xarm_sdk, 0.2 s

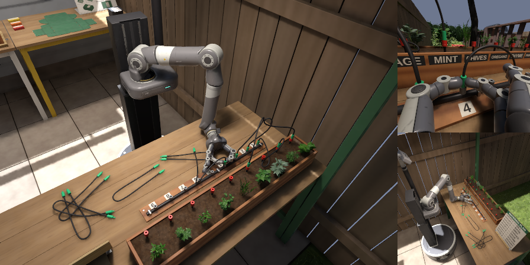R 667 154 877, 97 -25 -3, -25 -97 0, 4, tips 0 -15 157, 30 95 176, 0 12 160, -30 108 170. Base. Camera 1258 -405 1873, -59 39 -70, 52 85 4
arm.set_servo_cartesian([666.7, 154.0, 876.6, 179.4, -88.2, -13.6])
arm.set_gripper_position(20)
arm.move_thumb(0.0, -15.0, 157.4)
arm.move_index(30.3, 94.8, 176.2)
arm.move_middle(0.0, 11.8, 160.3)
arm.move_ring(-30.3, 108.2, 170.1)
base.move(0.0, 0.0, 0.0)

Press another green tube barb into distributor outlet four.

arm.set_servo_cartesian([665.8, 154.5, 874.4, 177.0, -87.8, -11.3])
arm.set_gripper_position(0)
arm.move_thumb(0.0, -11.0, 155.4)
arm.move_middle(0.0, 3.8, 156.3)
arm.move_ring(-30.3, 108.7, 169.9)
base.move(0.1, 0.0, 0.0)
